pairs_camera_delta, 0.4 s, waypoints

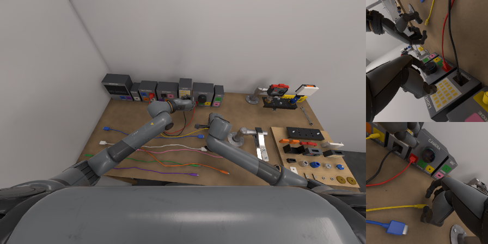R 155 23 694, -1 47 88, 27 -85 46, 11, tips 17 27 108, 26 65 109, 6 44 75, -13 40 67. L 31 -134 679, 25 -67 70, -95 -31 4, 14, tips 25 -24 124, 26 -75 124, 6 -35 76, -12 -33 68. Base. Head 0 58. Camera 1440, 0 -53 -85

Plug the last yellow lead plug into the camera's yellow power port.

R: position x=+0 y=+13 z=+17 rotation rx=+0.0 ry=-0.4 rz=-0.7 grip=+1 thumb thumb_x=+0 thumb_y=+0 thumb_z=+0 index index_x=+0 index_y=+0 index_z=+0 middle middle_x=+0 middle_y=+0 middle_z=+0 ring ring_x=+0 ring_y=+0 ring_z=+0 | L: position x=+0 y=+0 z=+0 thumb thumb_x=+0 thumb_y=+0 thumb_z=+0 index index_x=+0 index_y=+0 index_z=+1 middle middle_x=+0 middle_y=-1 middle_z=+0 ring ring_x=+0 ring_y=+0 ring_z=-1
